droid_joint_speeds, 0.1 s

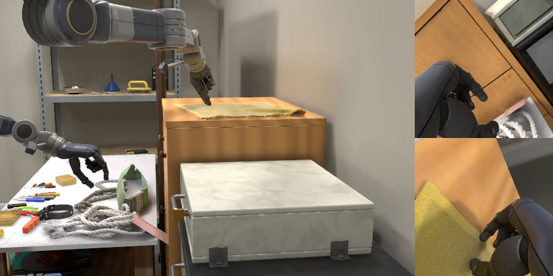R joints -7 87 -95 20 84 -43 -25, 771 -4 1065, 31 -29 -90, 68 74 0, 15, tips 14 25 124, 15 67 125, 6 43 74, -10 40 66, -22 39 59. L joints 97 44 -142 106 46 -8 -21, 360 67 872, 30 -32 -90, -60 67 -44, 18, tips 15 -24 124, 15 -70 125, 6 -43 74, -9 -40 66, -22 -39 60. Torso joints 674. Camera -420 -944 1236, 77 61 -19, 62 -79 0

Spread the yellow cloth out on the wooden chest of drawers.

[-0.01, 0.00, 0.00, -0.01, 0.00, 0.00, -0.01, 0.97, 0.000, 0.039, -0.005, 0.009, -0.040, -0.009, 0.001, 0.000, -0.015, 0.000, 0.000, -0.014, 0.005, -0.002, -0.012, 0.01, 0.00, -0.01, 0.00, 0.00, 0.00, 0.00, 0.81, 0.000, 0.000, 0.000, 0.000, 0.000, 0.000, 0.000, 0.000, 0.000, 0.000, 0.000, 0.000, 0.000, 0.000, 0.000, 0.000]
